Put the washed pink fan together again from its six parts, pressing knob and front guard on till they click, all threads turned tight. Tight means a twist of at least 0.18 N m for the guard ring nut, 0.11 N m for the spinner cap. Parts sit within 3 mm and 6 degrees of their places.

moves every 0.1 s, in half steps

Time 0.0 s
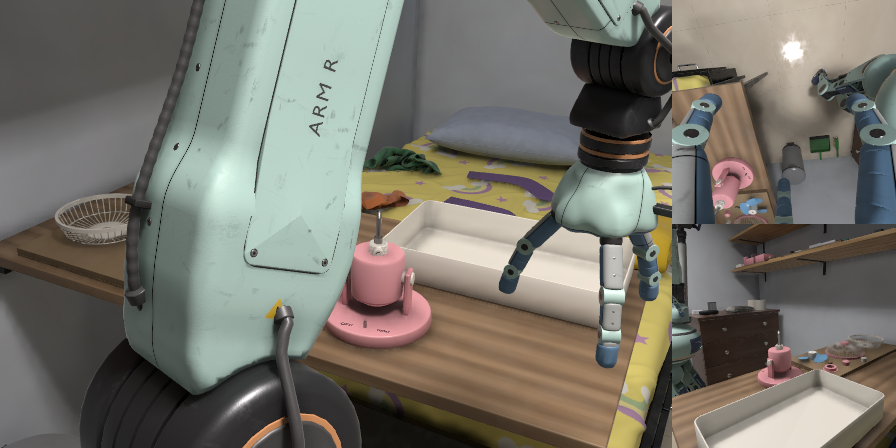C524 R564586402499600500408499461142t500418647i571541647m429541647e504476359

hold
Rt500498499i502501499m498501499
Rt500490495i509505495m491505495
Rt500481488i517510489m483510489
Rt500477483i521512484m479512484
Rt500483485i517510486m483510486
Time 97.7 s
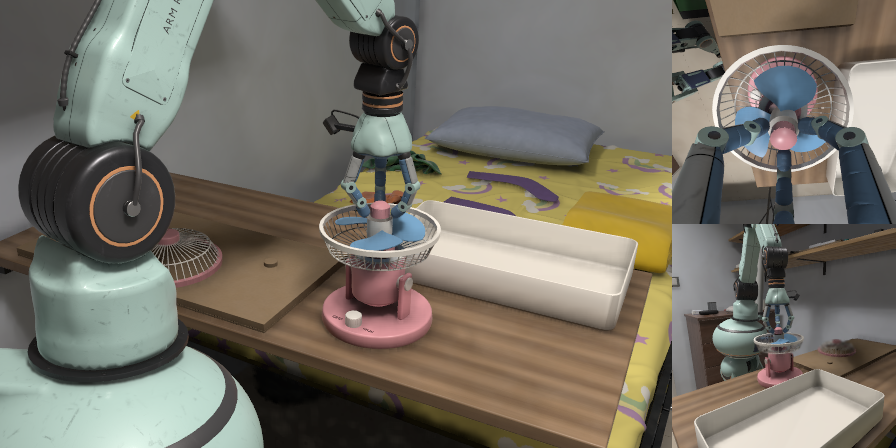C524 R521602505500600500585500553038t500473646i523513647m477514647e471482460

R500500500499390498500
R500498500497390500500
R500498500497388500500
R500500500500390500500
R500500500500388500500
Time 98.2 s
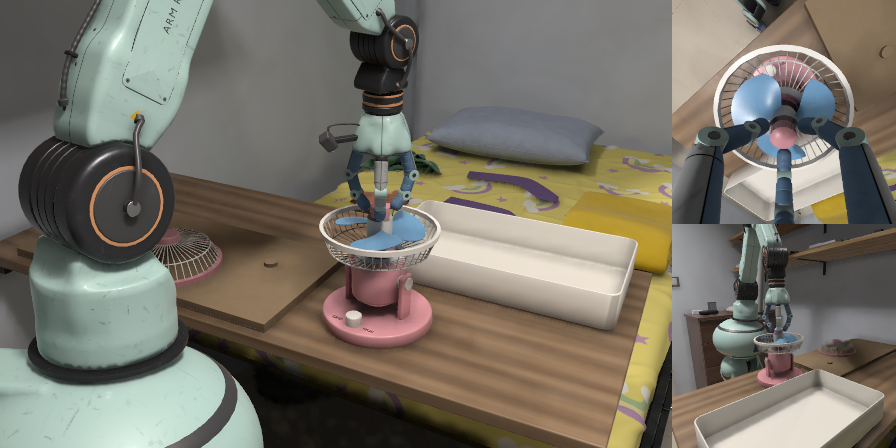C524 R521601505500600500498500600038t500473646i523513647m477514647e471482460

R500498500499388498500
R500498500499388498500
R499500498499390498500
R502500499499388498500
R500500500500396500500
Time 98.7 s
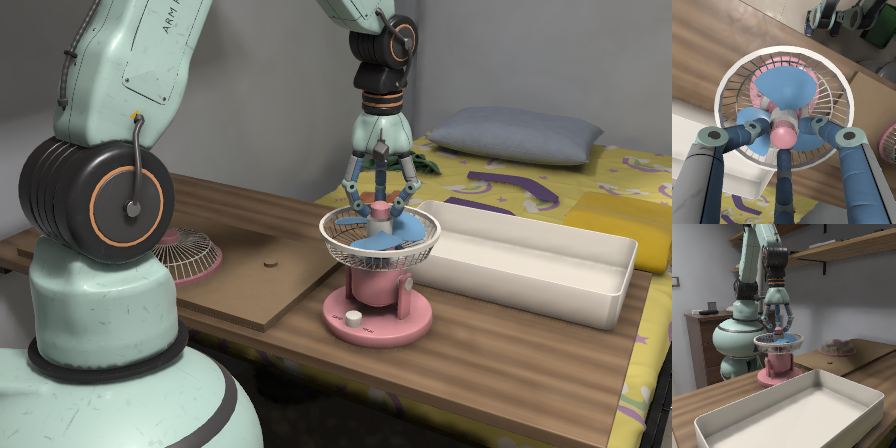C524 R521601505500600500413500548038t500473646i523513647m477514647e471482460

R500498500500410500500
R500498500499436498500
R500500500499470498500
hold
hold
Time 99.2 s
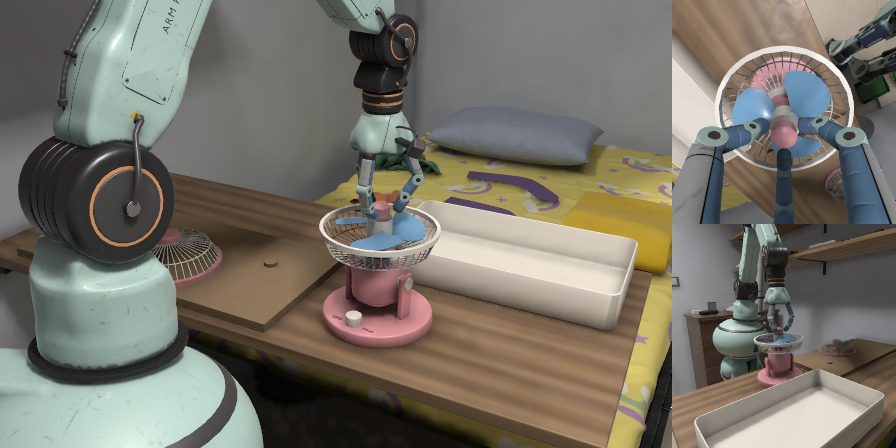C524 R521601505500600500400500503038t500473646i523513647m477514647e471482460

Rt500505500i495497500m504497500
hold
Rt500505500i495497500m504497500
Rt500505500i494497500m505497500
Rt500505500i499500499m505498500
Rt500502499i496498498m503498498
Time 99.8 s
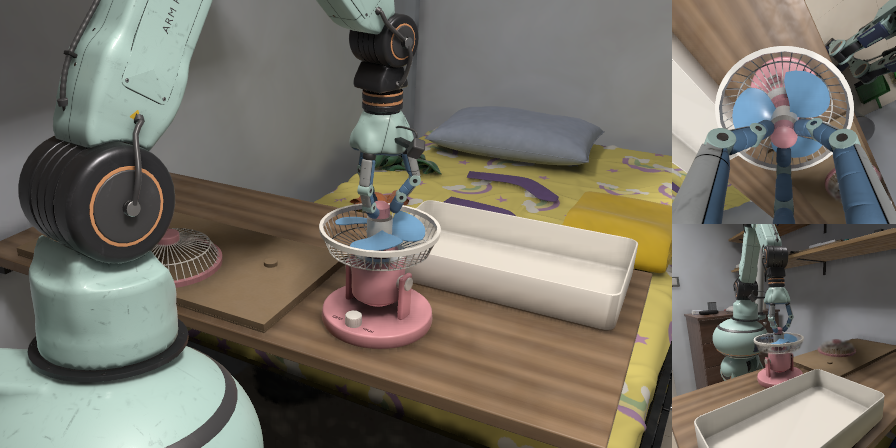C524 R521601505500600500400500503027t500479647i519511647m481511647e471482460

Rt500507497i489494495m509495495
Rt500509495i486492493m512493493
R500500500501518502500
R500500500501548502500t500508496
R500498500500578500500i488494494m511494495
R500498500500596500500
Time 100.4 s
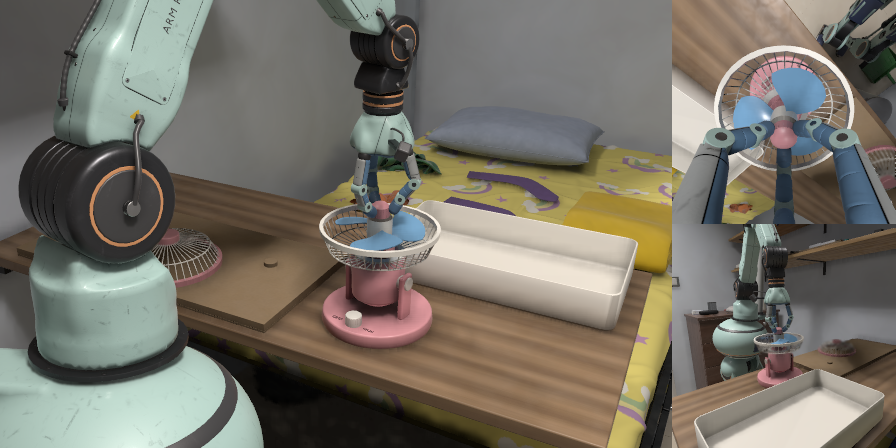C524 R521601505500600500406500535025t500479646i518510647m482510646e471482460

R500498500501608502500t500509497i487493494m511493495
R500500500501610502500t500510496i485492493m513492494
R500500500500612500500t500512495i484491492m515491492
R500500500500612500500i483491491m516490492
R500498500501610502500
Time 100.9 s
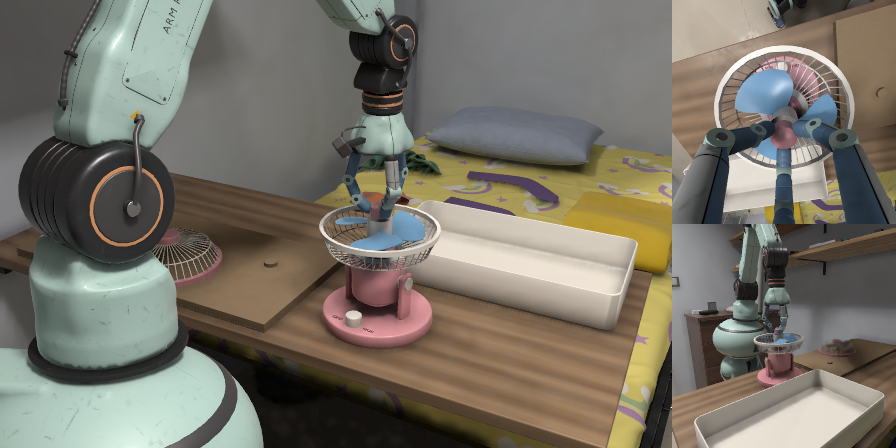C524 R521601505500600500481500598024t500480646i517509646m482510646e471482460

R502498499501612502500
R502500499501612502500
R500500500500612500500
R499498498500610500500
R499500498503612500500
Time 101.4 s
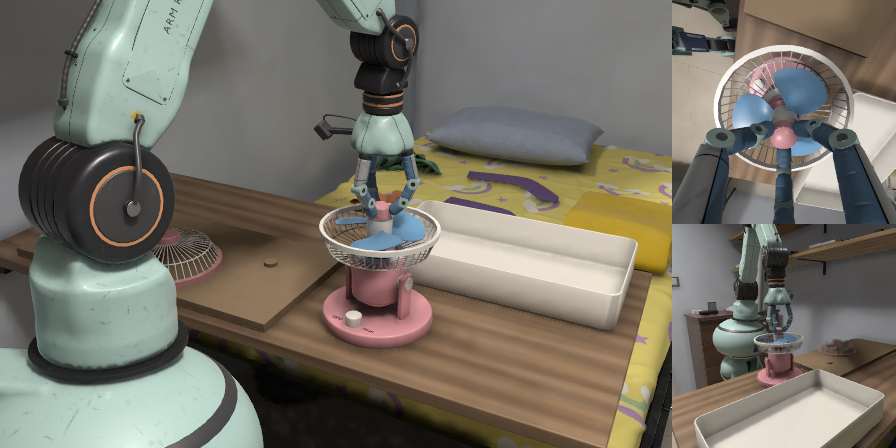C524 R521601505500600500575500566024t500480646i517509647m482510646e471482460

R499500498503610500500
R500498500501610502500
R500500500501610502500
R499500498500612500500
R499498498500612500500
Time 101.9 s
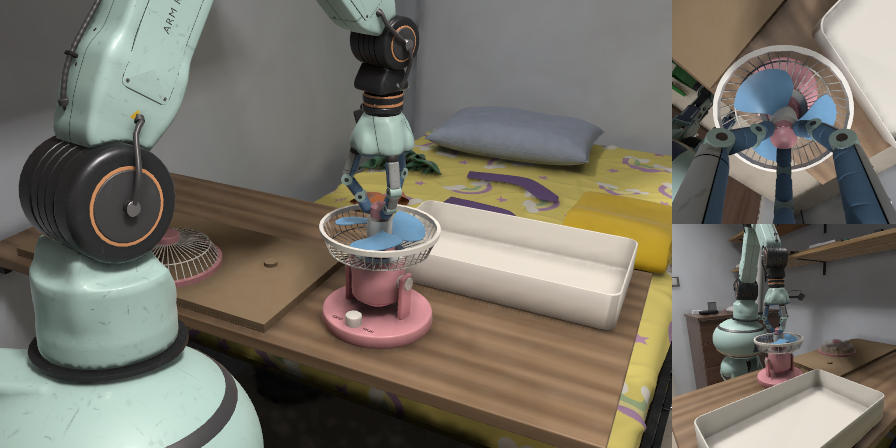C524 R521602505500600500595500469024t500480646i517509647m483510646e471482460

R500500500501612502500
R500500500501612502500
R499500498500612500500
R499500498500604500500
R500500500501590502500
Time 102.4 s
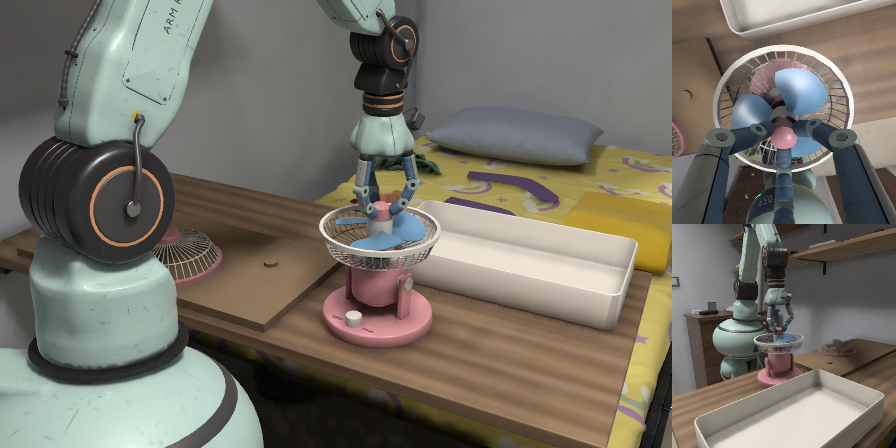C524 R521602505500600500524500403024t500480646i517509646m483510646e471482460

R500500500501562502500
R500500500500530500500
Rt500510495i486493493m512491493
Rt500508497i488494495m510493495
hold
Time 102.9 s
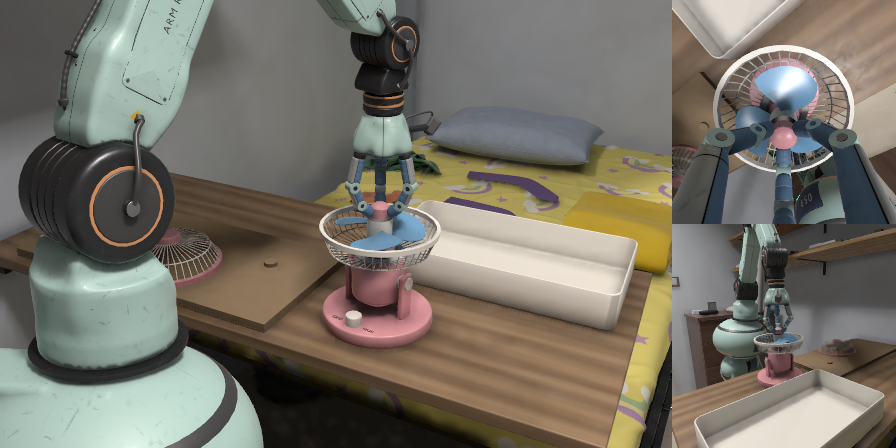C524 R521602505500600500495500400025t500479646i517509647m482510646e471482460

Rt500504499i494497498m505496498
Rt500501500i499500500m501500500
Rt500498500i502501500m499501500
Rt500496500i503502500m497502500
Rt500495499i505503499m495503499
R500500500t500496500m496503500
Rt500498500i503502500
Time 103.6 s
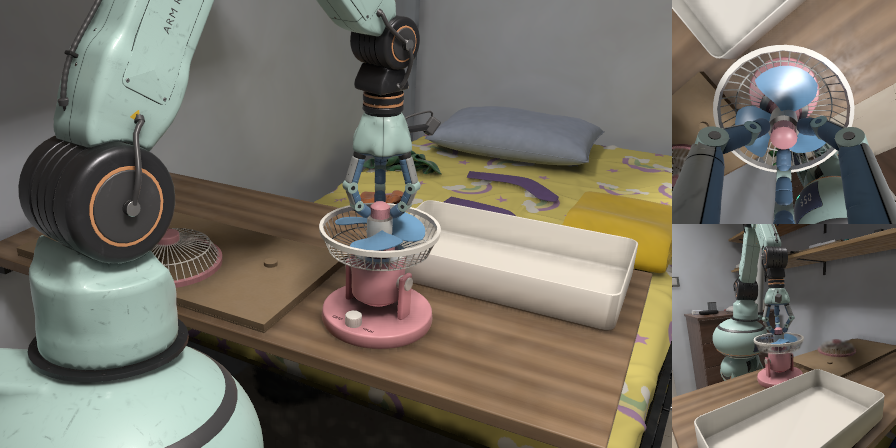C524 R521602505500600500495500400037t500473646i523513646m477513646e471482460

Rm499501500
R500500500500482500500
R500500500500452500500
R500500500499424498500
R500500500499402498500
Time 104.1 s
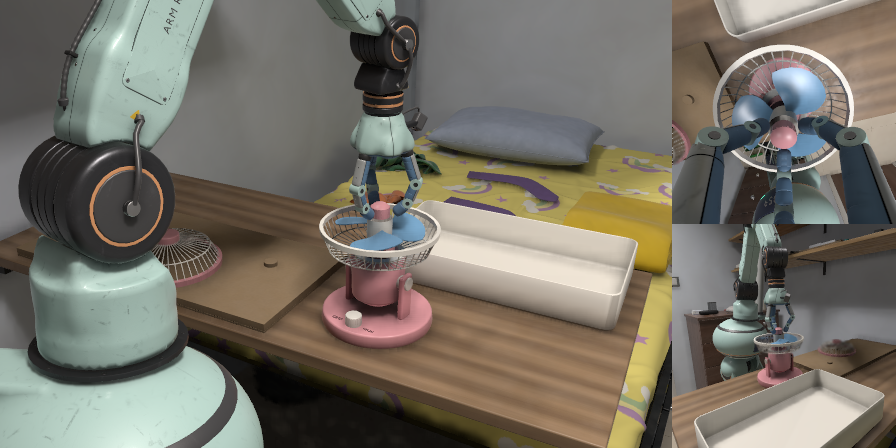C524 R521602505500600500537500407038t500473646i524513647m477514646e471482460

R500500500500392500500
R500500500500390500500
R500500500499390498500
R500498500499390498500
R500498500500390500500
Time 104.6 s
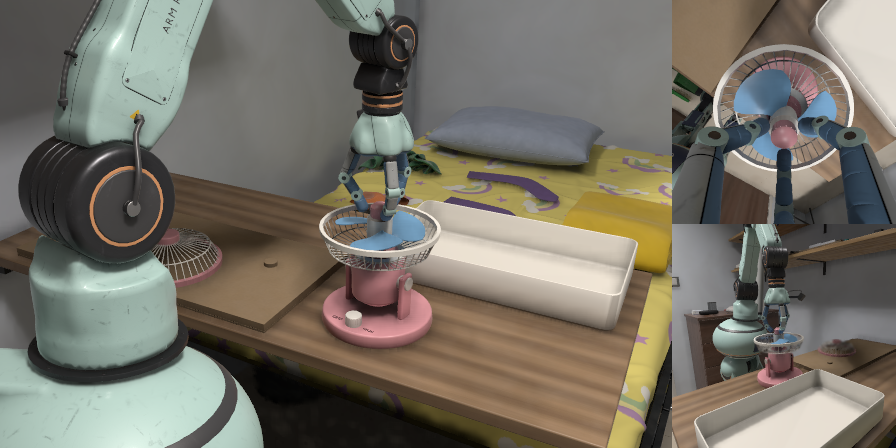C524 R521601505500600500598500483038t500473646i524513647m477514646e471482460

R500500500500388500500
R500500500499388498500
R500500500499386498500
R500500500497388500500
R500500500497388500500
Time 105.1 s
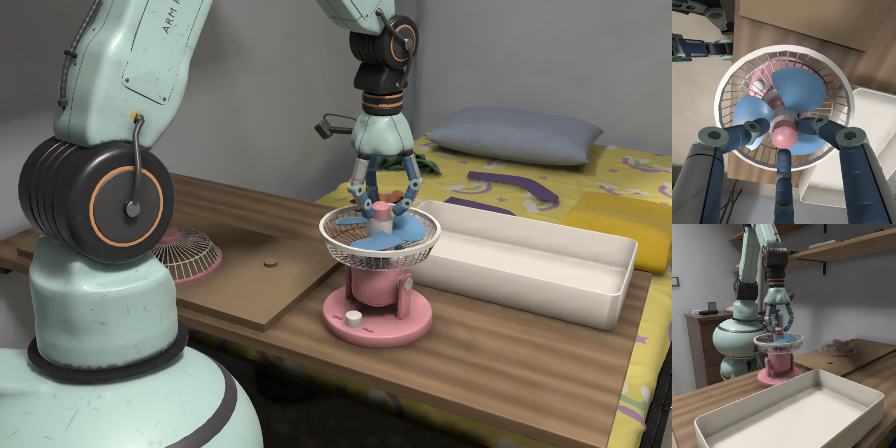C524 R521601505500600500565500576038t500473646i524513647m477514646e471482460

R500500500500390500500
R500500500500390500500
R500500500499390498500
R500500500499388498500
R500500500499390498500
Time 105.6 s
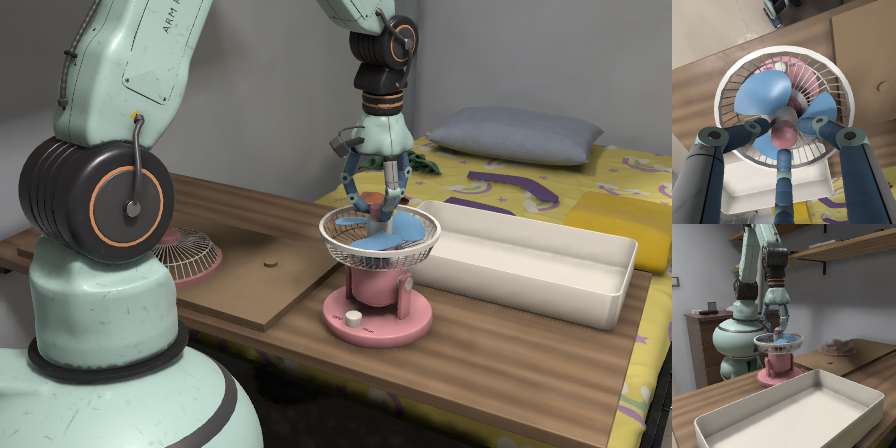C524 R521601505500600500467500594038t500473646i524513647m477514646e471482460

R500500500500390500500
R500500500500390500500
R500500500499390498500
R500500500499396498500
R500500500499408498500
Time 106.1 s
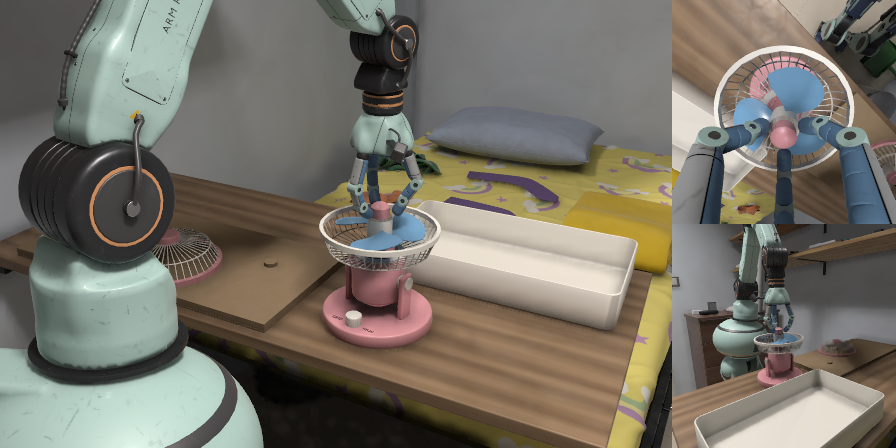C524 R521601505500600500403500524038t500473646i524513647m477514646e471482460

R500500500500434500500
R500500500500470500500
hold
hold
Rt500505500i495498500m504498500
hold
